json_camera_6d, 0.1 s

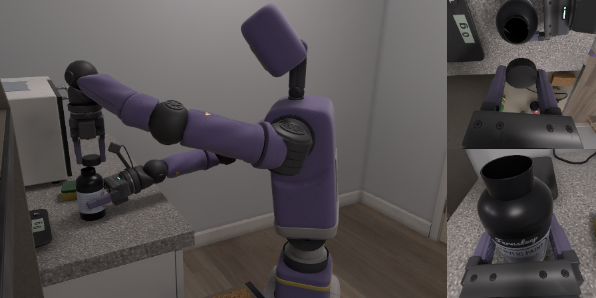R -323 118 897, -81 33 -49, -58 -27 77, 61. L -294 18 831, 0 95 31, 95 -9 29, 38. Camera 1315, 1 -95 -32
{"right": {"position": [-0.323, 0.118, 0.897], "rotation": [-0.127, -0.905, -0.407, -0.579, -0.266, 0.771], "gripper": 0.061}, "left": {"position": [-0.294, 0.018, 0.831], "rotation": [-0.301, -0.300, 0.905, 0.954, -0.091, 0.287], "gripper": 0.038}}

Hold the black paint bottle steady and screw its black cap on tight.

{"right": {"position": [-0.323, 0.115, 0.894], "rotation": [-0.128, -0.904, -0.407, -0.579, -0.266, 0.771], "gripper": 0.051}, "left": {"position": [-0.294, 0.018, 0.831], "rotation": [-0.301, -0.300, 0.905, 0.954, -0.091, 0.287], "gripper": 0.000}}
